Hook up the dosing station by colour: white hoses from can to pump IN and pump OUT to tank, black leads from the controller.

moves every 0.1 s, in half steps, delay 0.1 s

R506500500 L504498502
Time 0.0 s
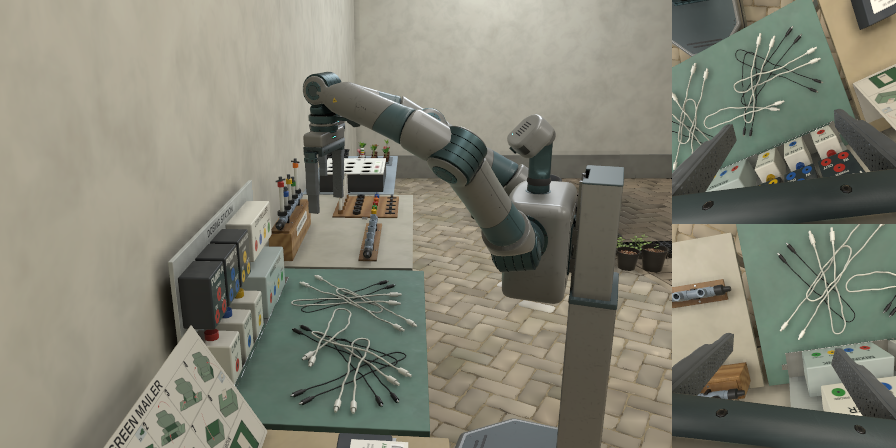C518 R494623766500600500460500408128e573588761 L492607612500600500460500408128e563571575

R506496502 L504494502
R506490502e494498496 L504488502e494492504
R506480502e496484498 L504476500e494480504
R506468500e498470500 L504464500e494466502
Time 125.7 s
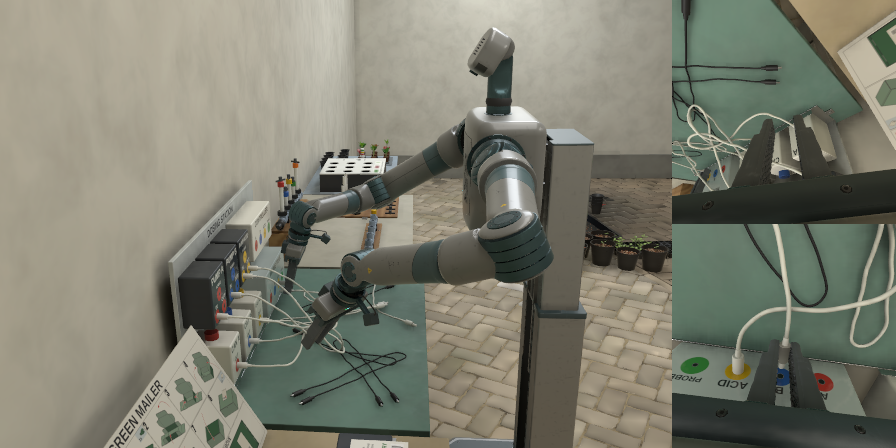C518 R456711719477597503488500401013e534645775 L481676572457582538434500425025e572592495

R476494503
R480494502
R484496504
R484498504500500502500
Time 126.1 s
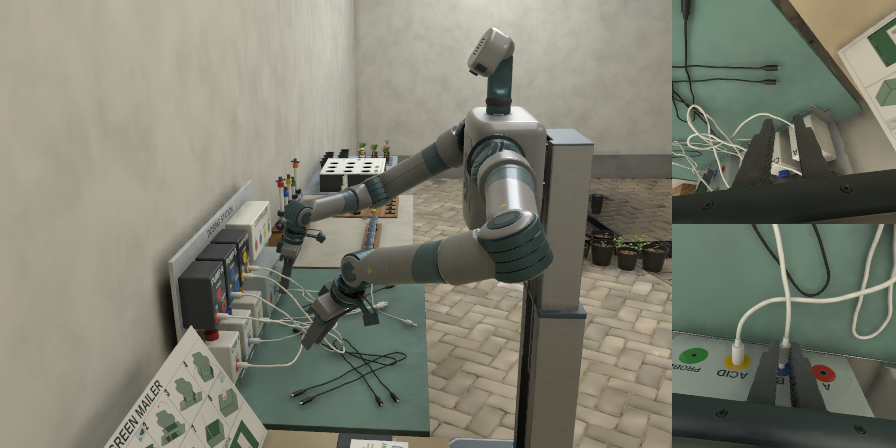C518 R452710719477597503488500401013e532644773 L481676572457582538434500425025e572592495

R474498505500500504500
R462498506501500508500
R456498507
R451498509501500510500
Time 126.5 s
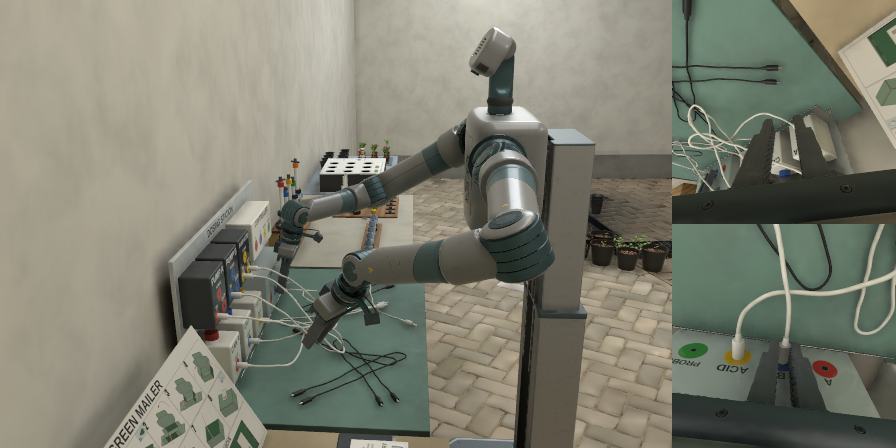C518 R450710719477597503488501401013e531644772 L482676572457581538434500425025e572592495

R455498509
R461498508
R477496507499502508500
R494496505498502504500
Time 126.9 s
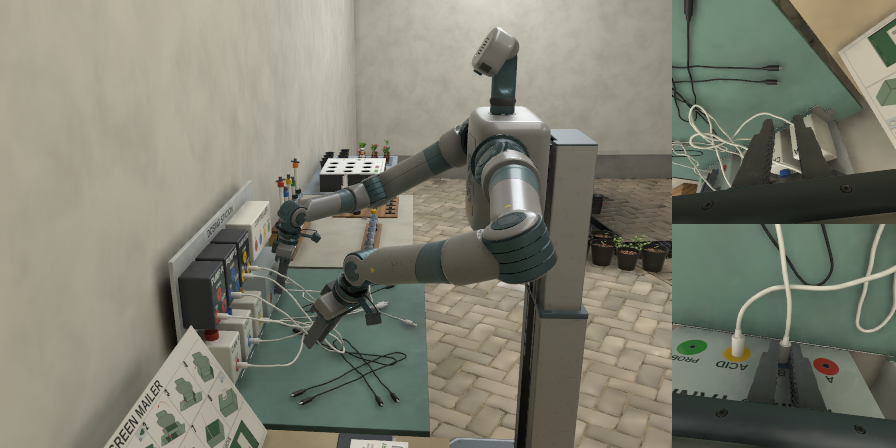C518 R449710719478597503489501401013e529643770 L482676572456581539434500425025e572593495

R500496504
R504496502
hold
hold
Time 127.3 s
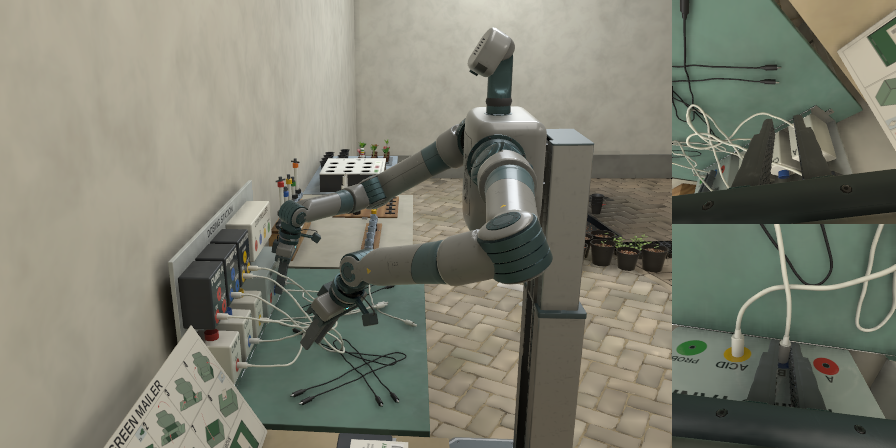C518 R449710719478597503488500401013e530644771 L481676572457582538434500425025e572593495

hold
hold
hold
R502496502500500502512
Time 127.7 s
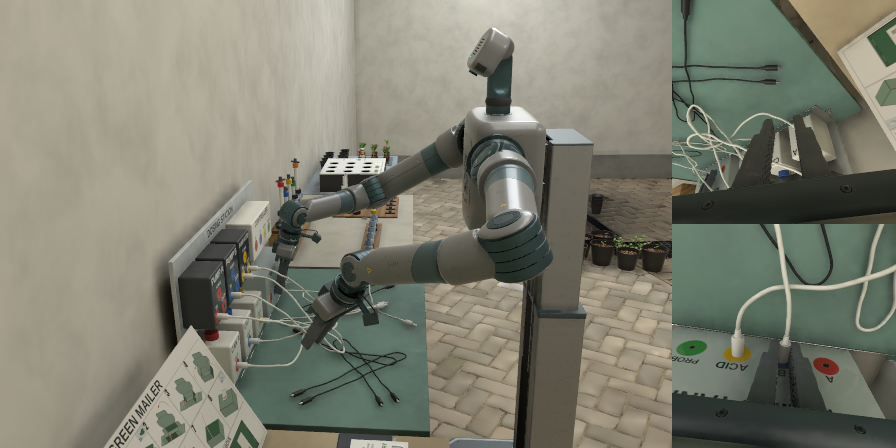C518 R449710719477597503488500401013e530644771 L481676572457582538434500425025e572592495

hold
R506494501500498500500
R520472500500492500500
R538446496500480500500e508476535
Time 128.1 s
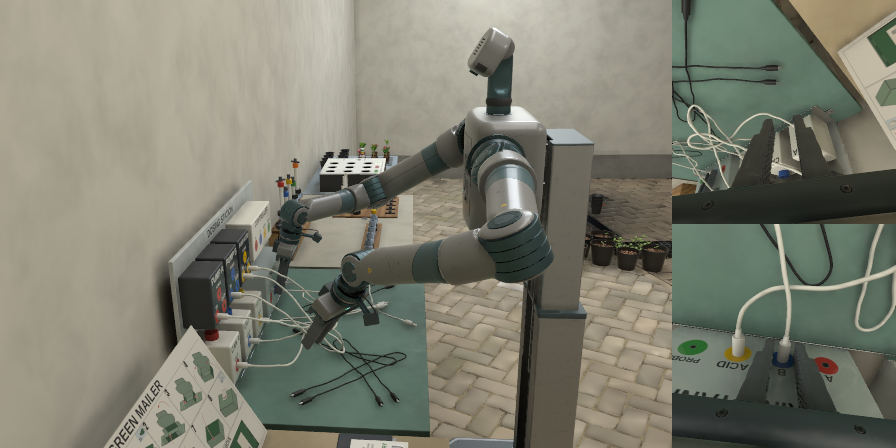C518 R449709719477597503489500401025e531644772 L481676572457582538434500425025e572592495

R553430492500456502500
R565428491500434502500
R569434489498418502500
R571440488498410502500
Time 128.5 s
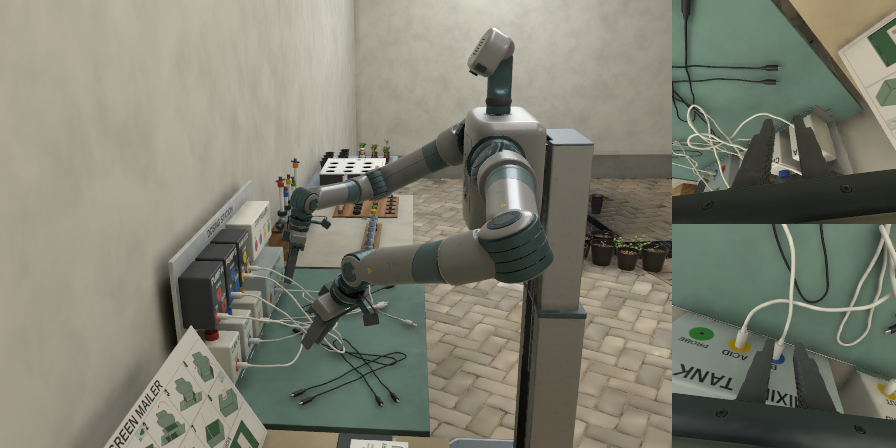C518 R458699718475597497515501401025e533639779 L481676572457582538434500425025e572592495

R569444487496408502500
R569446487496406502500
R569448489496406500500
R571452488496408500500
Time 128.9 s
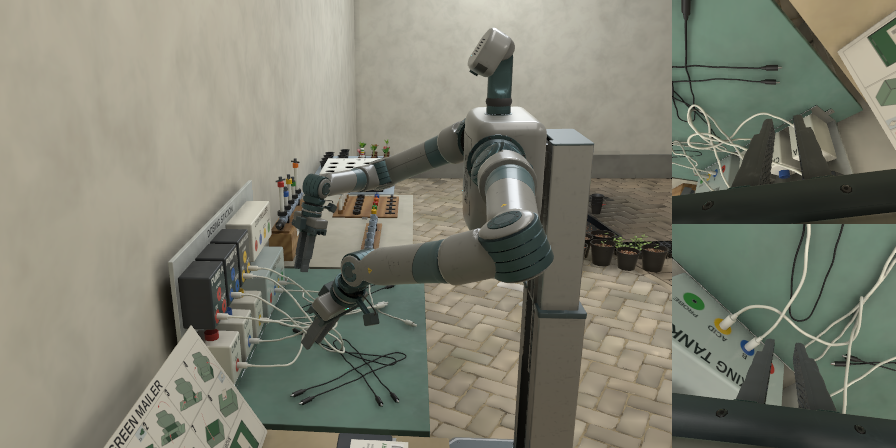C518 R469689715479596483563500422025e538633790 L481676572457582538434500425025e572592495

R571456490496408500500
R571464490496408500500
R571472490496408500500
R574480492496408500500e504474516
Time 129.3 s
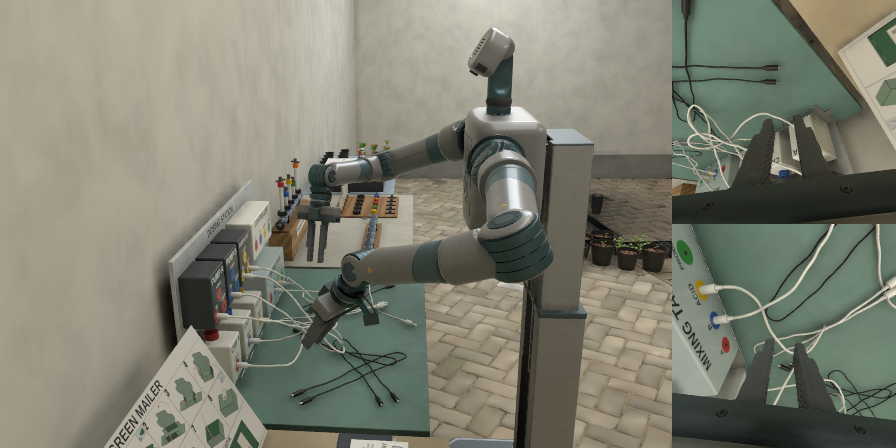C518 R480683713490596473594500465025e541627796 L481676572457582538434500425025e572592495

R574488492496408500500
R574494494496408498500
R574504496496408498500
R572510496496408498500
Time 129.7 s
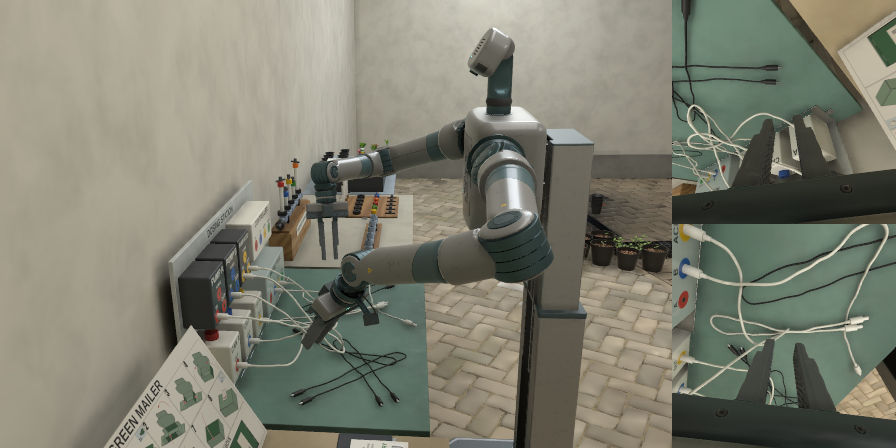C518 R492681712506595470598500518025e542623798 L481676572457582538434500425025e572592495

R574520498496406498500
R572528498496406498500
R572538500498408496500
R572544500498408496500
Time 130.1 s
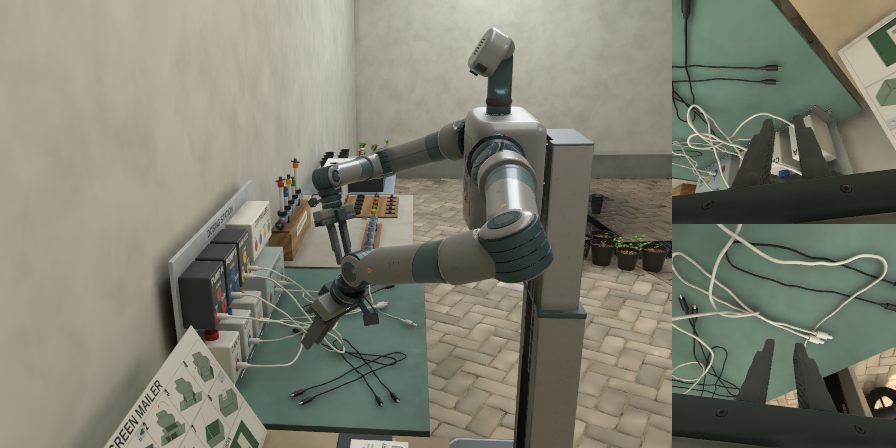C518 R504685711521595476575500566025e541624797 L481676572457582538434500425025e572592495

R573550502498408496500
R571554502498408496500
R569558503500408496500
R567558505500408496500
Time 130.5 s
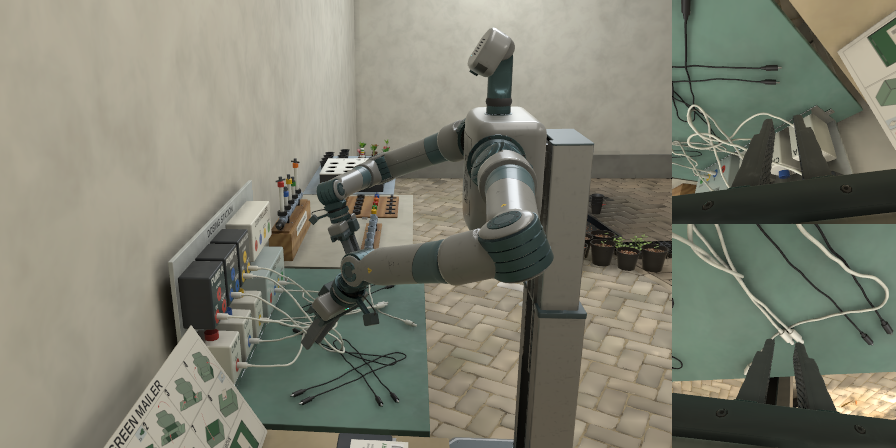C518 R516693711533594490531500595025e538628792 L481676572457582538434500425025e572592495

R567558505500408496500
R563558505500410496500
R555560504500422498500e482524464
R543558503500440498500
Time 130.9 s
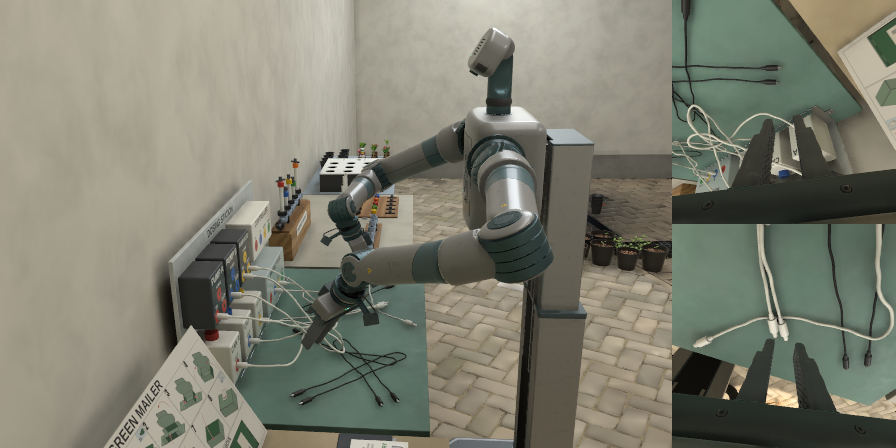C518 R527704712536593508479500598025e535633786 L481676572457582538434500425025e572592495

R526542503500464498500
hold
R504506504500494500500
hold
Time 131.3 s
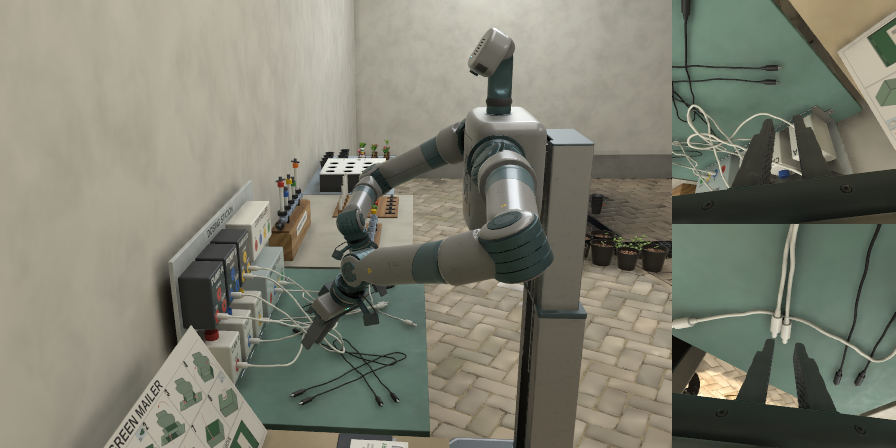C518 R531710712534593516458500591025e533636782 L481676572457582538434500425025e572592495

R502500502
hold
R506502503498500502500
R511508509497498506500
R518516516495494511500
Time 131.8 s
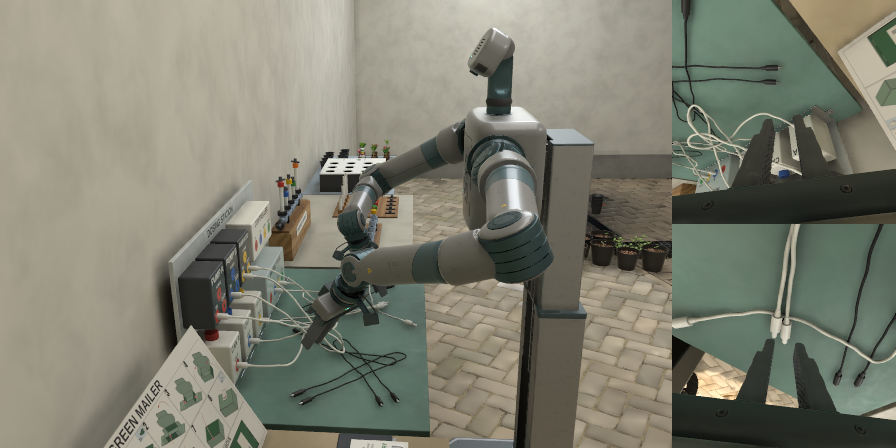C518 R531711712533593516458500591025e533636782 L481676572457582538434500425025e572592495

R524524520494492515500
R526530521492492517500
R524532522492492515500
R520532516493494511500
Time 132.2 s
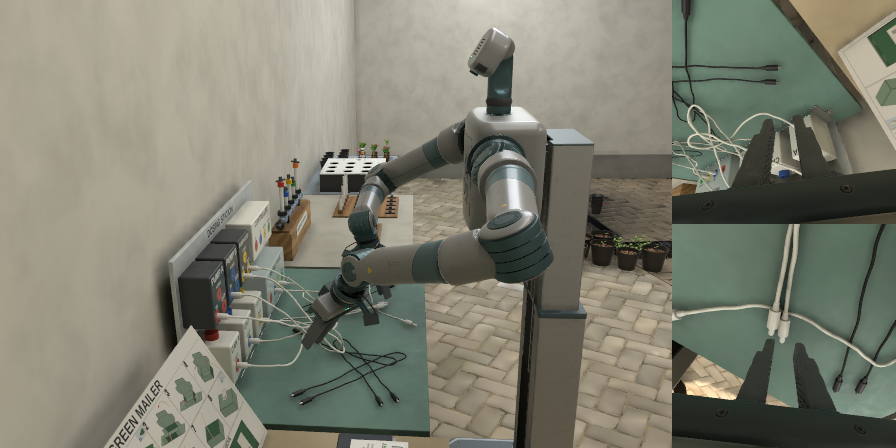C518 R534715715525596513454500589025e538637787 L481676572457582538434500425025e572592495

R511532509495496507500
R504530504
R502526502
R502516502
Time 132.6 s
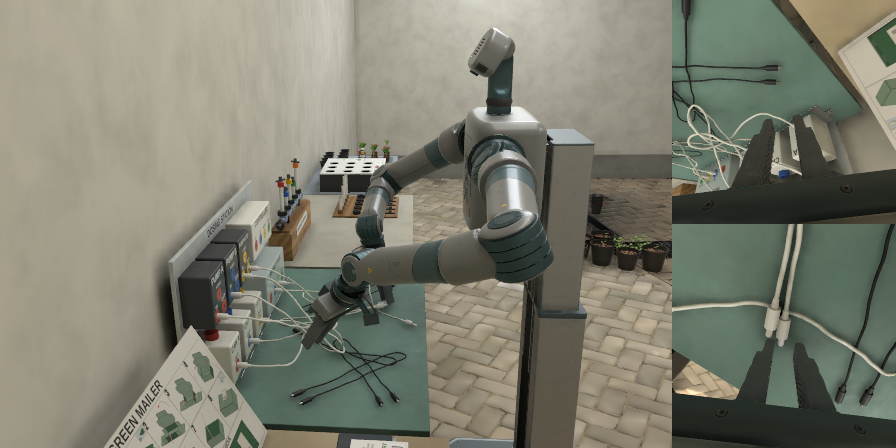C518 R536720717521597511452500588025e543639790 L481676572457582538434500425025e572592495

R502508502
hold
R502500502500500500475
hold
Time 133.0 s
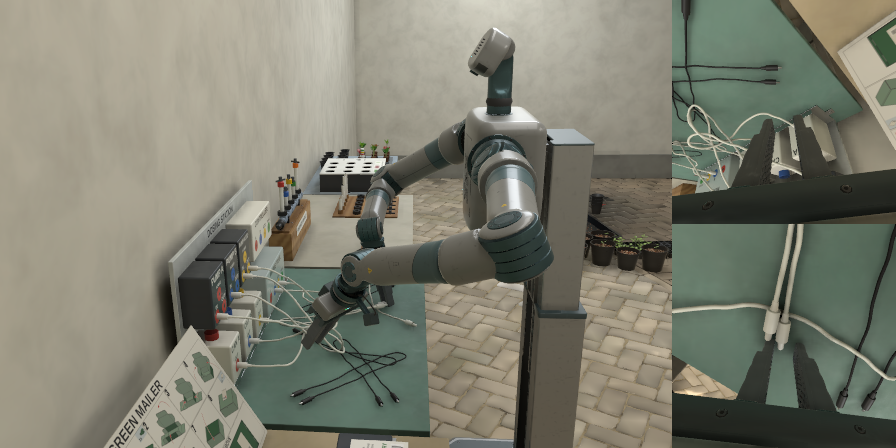C518 R536722717521597511452500588025e543640790 L481676572457582538434500425025e572592495

hold
hold
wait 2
R501498512500496500500
R499496524500494500500
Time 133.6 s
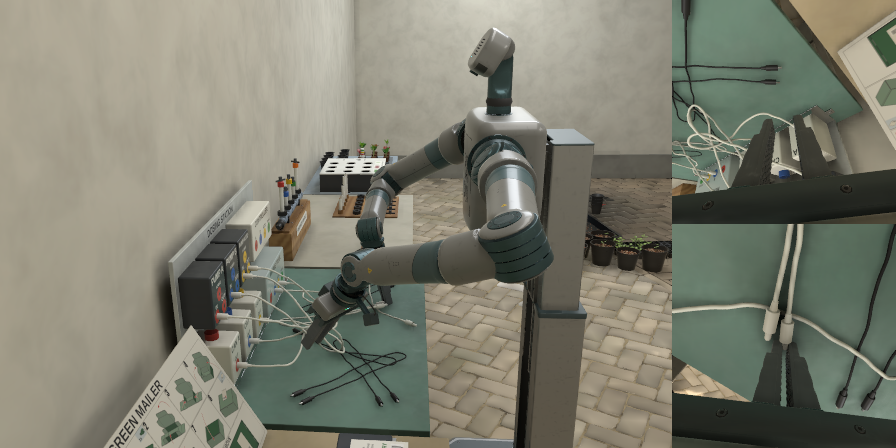C518 R536722717521597511452500588006e543640790 L481676572457582538434500425025e572592495

R491498533500492500500
R487500532500492500500
R488502521
R493502511500498500519
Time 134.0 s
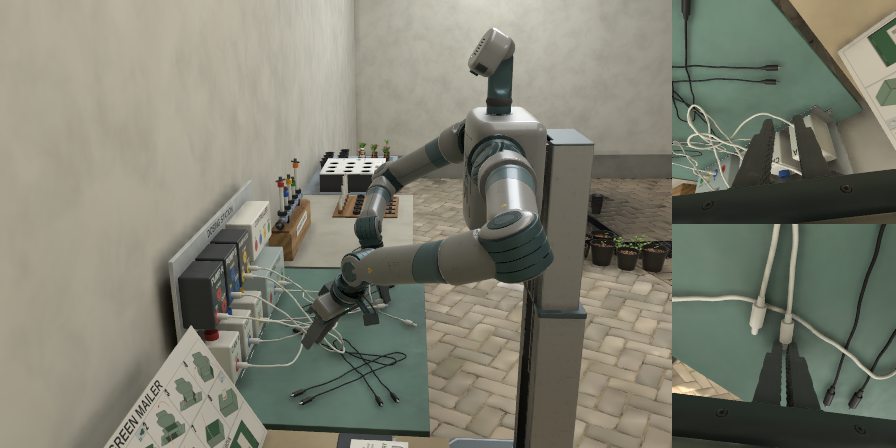C518 R534722721521597512448500585006e544638792 L481676572457582538434500425025e572592495

hold
R500500504500500502500
R500500504
R500496502
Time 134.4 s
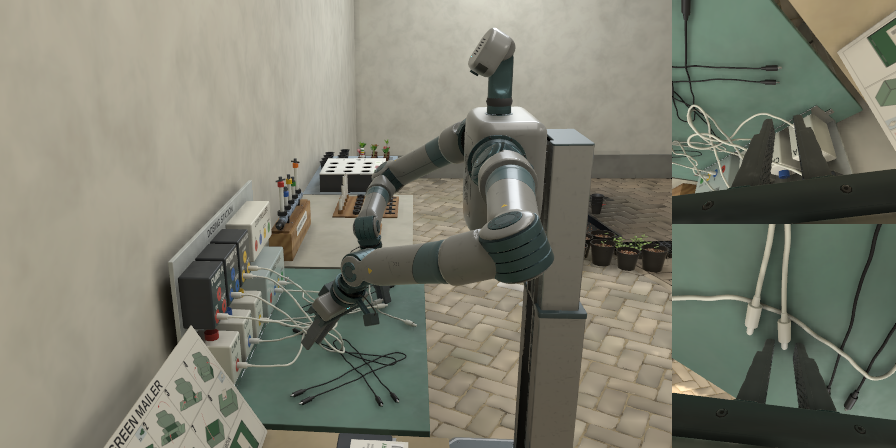C518 R534722722521597512448500585025e545637793 L481676572457582538434500425025e572592495

R496472498
R487448491
R472436483
R461442476
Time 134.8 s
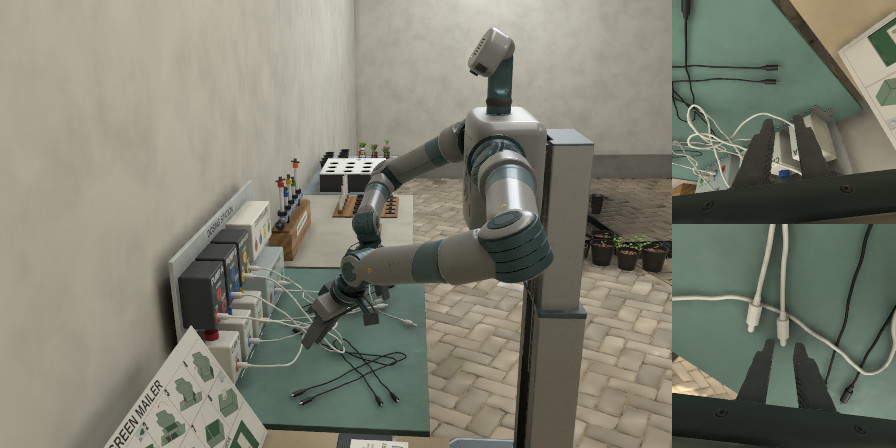C518 R532717721520597512448500585025e544635793 L481676572457582538434500425025e572592495

R468462479
hold
hold
R500498502
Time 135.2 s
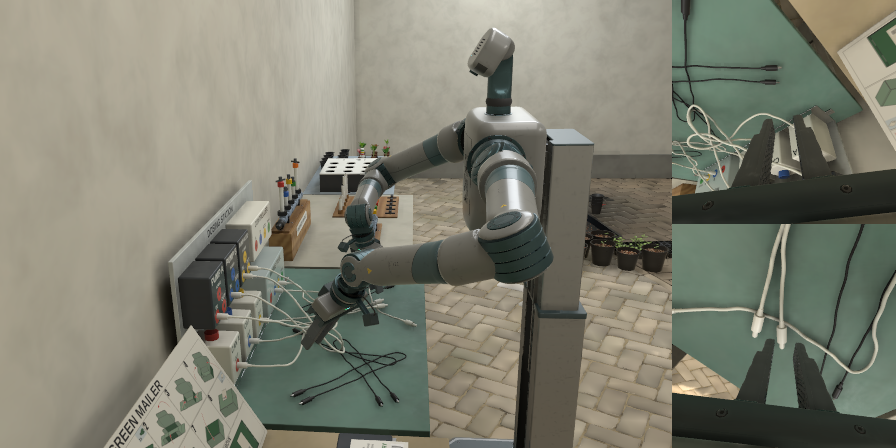C518 R527711718520597513448500585025e538633790 L481676572457582538434500425025e572592495

hold
hold
R502506500498494502496
R502512498495490507500
